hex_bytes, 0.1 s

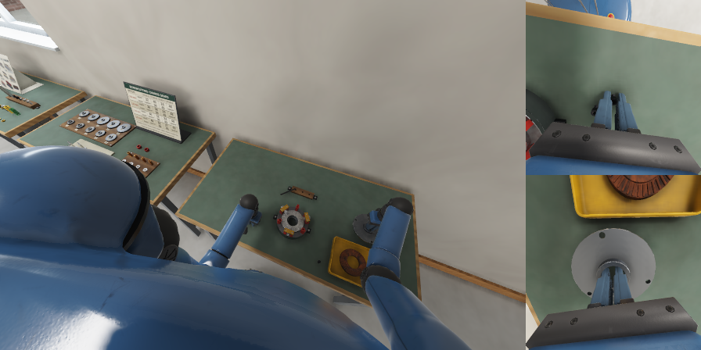R 516 835 280, 0 100 -1, -98 0 22, 10. L -59 875 316, 0 100 0, -90 0 43, 12. Base. Camera 1759, 0 82 57, 100 0 0

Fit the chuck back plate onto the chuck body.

81192F7957F97E6756C41800800800800800800FF5800800800
